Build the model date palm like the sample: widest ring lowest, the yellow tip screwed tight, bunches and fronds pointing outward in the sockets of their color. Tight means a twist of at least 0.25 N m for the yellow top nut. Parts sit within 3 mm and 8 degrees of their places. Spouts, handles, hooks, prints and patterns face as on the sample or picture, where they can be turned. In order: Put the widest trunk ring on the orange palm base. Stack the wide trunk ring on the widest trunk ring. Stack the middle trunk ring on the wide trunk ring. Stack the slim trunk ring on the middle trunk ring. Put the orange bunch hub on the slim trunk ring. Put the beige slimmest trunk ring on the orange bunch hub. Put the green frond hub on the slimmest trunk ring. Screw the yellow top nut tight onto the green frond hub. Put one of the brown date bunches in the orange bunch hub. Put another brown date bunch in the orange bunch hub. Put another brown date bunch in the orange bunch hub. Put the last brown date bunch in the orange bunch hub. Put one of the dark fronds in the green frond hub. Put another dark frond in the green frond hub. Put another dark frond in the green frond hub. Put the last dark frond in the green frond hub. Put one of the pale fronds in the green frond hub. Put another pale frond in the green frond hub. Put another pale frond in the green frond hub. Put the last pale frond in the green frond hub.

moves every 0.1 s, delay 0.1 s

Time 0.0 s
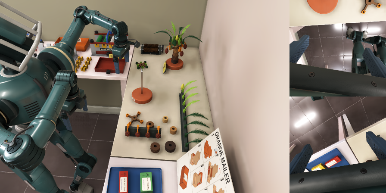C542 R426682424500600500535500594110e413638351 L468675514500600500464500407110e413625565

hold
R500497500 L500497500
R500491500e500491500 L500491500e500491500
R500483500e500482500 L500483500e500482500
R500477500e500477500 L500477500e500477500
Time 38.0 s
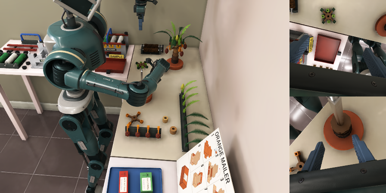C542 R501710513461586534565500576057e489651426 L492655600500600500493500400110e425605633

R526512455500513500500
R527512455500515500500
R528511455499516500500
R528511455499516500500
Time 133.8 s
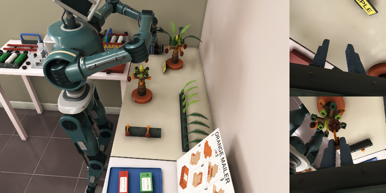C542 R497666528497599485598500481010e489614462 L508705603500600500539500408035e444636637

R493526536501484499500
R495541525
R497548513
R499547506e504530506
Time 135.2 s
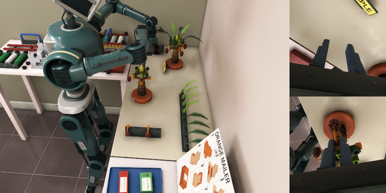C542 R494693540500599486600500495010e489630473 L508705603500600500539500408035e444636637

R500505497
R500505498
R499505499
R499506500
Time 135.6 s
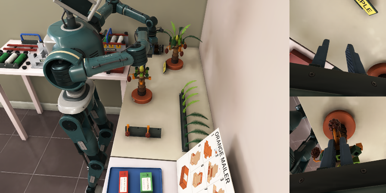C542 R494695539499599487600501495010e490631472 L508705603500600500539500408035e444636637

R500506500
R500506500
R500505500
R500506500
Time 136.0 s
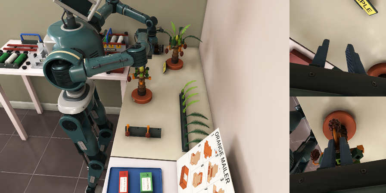C542 R494698539499599487600501495010e490632472 L508705603500600500539500408035e444636637

R500506500
R500506500
R500506500
hold
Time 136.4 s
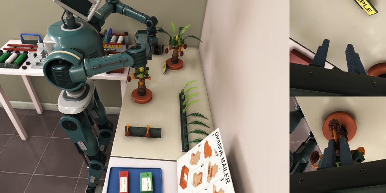C542 R494699539499599487600500495010e490633472 L508705603500600500539500408035e444636637

R500507500
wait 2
R500504500
R500501500500500500510
R500501500500500500509
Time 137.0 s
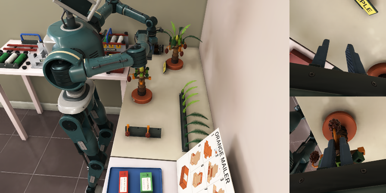C542 R494699539499599487600500495015e490633472 L508705603500600500539500408035e444637637

R500500500
hold
R500498500
R500492501
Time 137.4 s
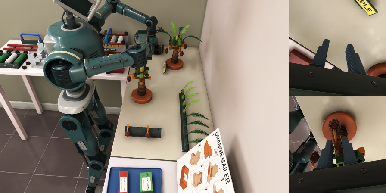C542 R494699539499599487600500495019e490633472 L508705603500600500539500408035e444637637

R500483502
R500472502
R500463500
R501455495
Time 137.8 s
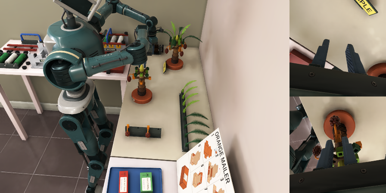C542 R494688539499599487600500495019e490627472 L508705603500600500539500408035e444636637

R501451490500500500507
R502458479
R503470469501500500500
R504489458503500500500
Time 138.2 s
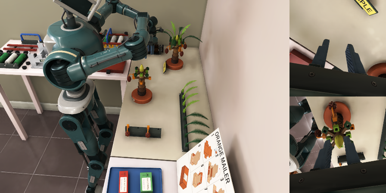C542 R495670531500599487600500495026e490618463 L508705603500600500539500408035e444636637

R504506452506500500500
R505519452507500500500
R505525454508501500500
R504529454509501500500
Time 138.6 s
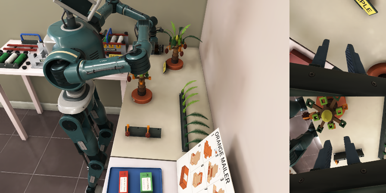C542 R497676511500600498600500495026e492623437 L508705603500600500539500408035e444636637

R504529455509500500500
R504529455510500500500
R505528455510501500500
R505528454510501499500
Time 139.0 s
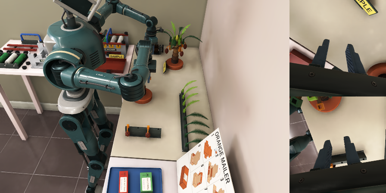C542 R499689491501599513600500494026e484634410 L508705603500600500539500408035e444636637

R504528455511500499500
R504528455511500499500
R505528455510501500500
R505529454509501500500
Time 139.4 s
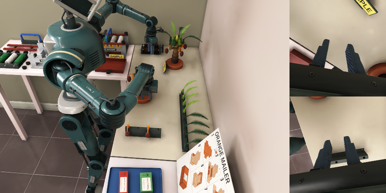C542 R501701472502596529600500494026e466643389 L508705603500600500539500408035e444636637

R504529455508501499500
R504529458507500499500
R503528463505500500500e473505486
R503523474503500500500e484502492
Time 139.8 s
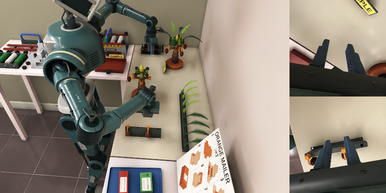C542 R503713454503592539600500493026e450647379 L508705603500600500539500408035e444636637

R502517485502500500500
R501509494
R500503498
hold
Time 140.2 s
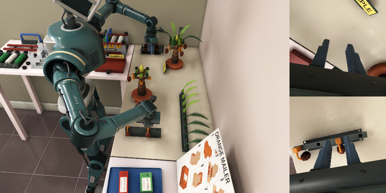C542 R503718450503591541600500493026e448648378 L508705603500600500539500408035e444637637

hold
R500507500
R500514501
R499518501
R500516500
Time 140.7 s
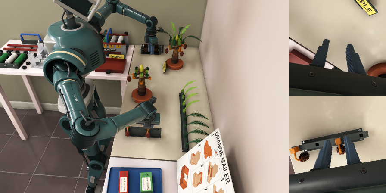C542 R503722450503591541600500493026e449650379 L508705603500600500539500408035e444637637

R500510500
hold
hold
R500500500500500499474
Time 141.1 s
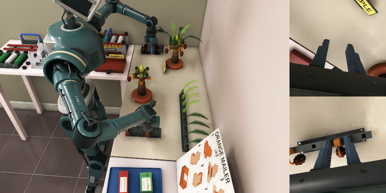C542 R503725450503591541600500493026e450651379 L508705603500600500539500408035e444637637

hold
hold
hold
hold
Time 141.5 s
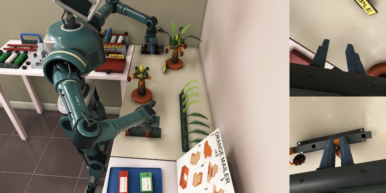C542 R503725450504591541600499493010e449651379 L508705603500600500539500408035e444637637

hold
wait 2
R500492499
R500484499
R500480499
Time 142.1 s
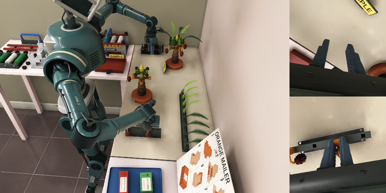C542 R503722450504591541600499493010e449650378 L508705603500600500539500408035e444637637

R500480502
R499482510
R497484520
R495483534
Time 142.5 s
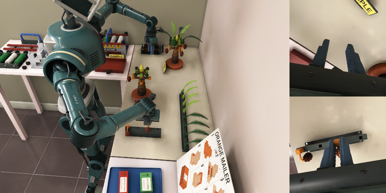C542 R502714454503591541600499493010e450648379 L508705603500600500539500408035e444637637

R493479544e527495515
R492477549499499501500
R492478551498499501500
R492479552498499500500
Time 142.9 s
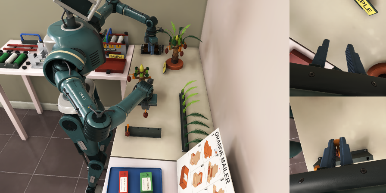C542 R499705474502592539600500494010e463646387 L508705603500600500539500408035e444636637

R492478551498500500500
R492478551498500500500
R491480551498499500500e536489542
R492482549498499500500e532488543
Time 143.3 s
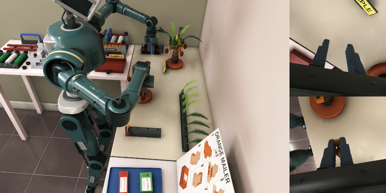C542 R495696496502593536600500495010e479643403 L508705603500600500539500408035e444636637

R493486545e526490542
R494493534
R496499521500500500500
R499502509
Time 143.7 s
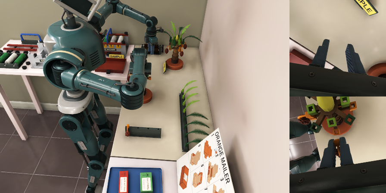C542 R493692511502594534600500495010e487640417 L508705603500600500539500408035e444636637

R500501503
hold
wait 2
R500501501
R500503503
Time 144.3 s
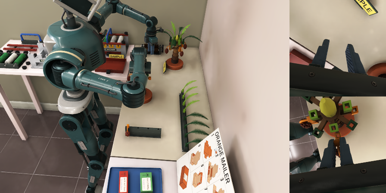C542 R492693512502594535600500495010e488640418 L508705603500600500539500408035e444636637

R500503505
R501503505499500500500
R500503504
R500504502
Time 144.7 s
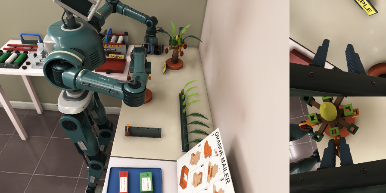C542 R493694514502594534600500495010e489641420 L508705603500600500539500408035e444636637

R500505501
R500505500
R500505500
R500505500
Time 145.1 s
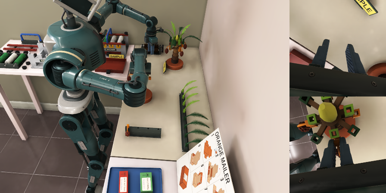C542 R493696514502594534600500495010e489642421 L508705603500600500539500408035e444636637

R500506500
R500506500
R500506500
R500506500
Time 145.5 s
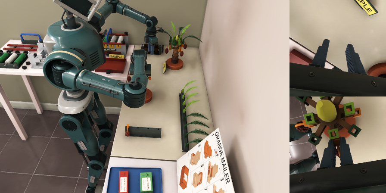C542 R493698515502594534600500495010e489643421 L508705603500600500539500408035e444636637

R500506500
R500506500
hold
R500506500
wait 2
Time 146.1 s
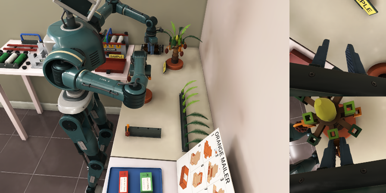C542 R493699515502594534600500495010e489644421 L508705603500600500539500408035e444636637

R500503500
R500501500500499500510
R500501500500499500509
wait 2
R500498499
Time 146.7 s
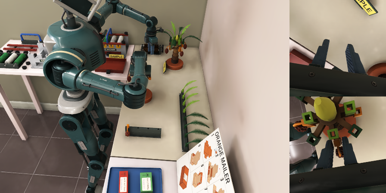C542 R493699515501594534600500496019e489644421 L508705603500600500539500408035e444636637

R500492497
R500485495
R499483496
R499486496
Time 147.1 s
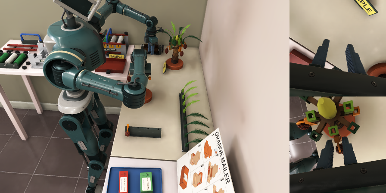C542 R492694513502594534600500496019e488641419 L508705603500600500539500408035e444636637

R497494489
R494502478500500500507
R491510464499501501500
R488515455498501501500
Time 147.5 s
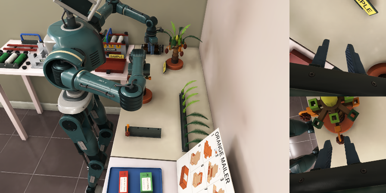C542 R490694504502594534600500495026e484641410 L508705603500600500539500408035e444636637

R487518451497500500500
R486519449496500500500e468501459
R486520448496501501500
R487520449496501501500
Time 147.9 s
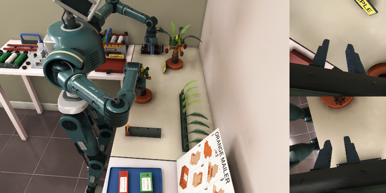C542 R485702482502596529600500494026e470643392 L508705603500600500539500408035e444636637

R487521449495501500500
R487522449495501500500
R487523452496501501500
R489522458497501501500
